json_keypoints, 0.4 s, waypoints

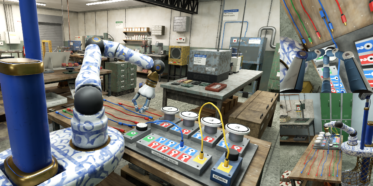R 407 34 988, -23 25 -94, 54 -77 -33, 4, tips 0 -13 143, 7 4 141, -8 5 141. Base. Camera -373 -610 1363, 74 62 -26, 64 -76 3
{"arm": {"points": [433.7, 4.6, 1100.7, 400.0, 43.8, 991.8, 413.2, 25.0, 983.6], "thumb": [0.0, -12.9, 142.8], "index": [7.2, 4.2, 141.1], "middle": [-8.2, 4.6, 141.4]}, "base": [0.0, 0.0, 0.000]}

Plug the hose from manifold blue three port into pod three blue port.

{"arm": {"points": [423.7, 79.2, 1066.0, 408.0, 132.6, 957.3, 418.4, 90.6, 944.5], "thumb": [0.0, -21.0, 146.4], "index": [17.6, 10.4, 146.1], "middle": [-17.8, 10.7, 145.9]}}
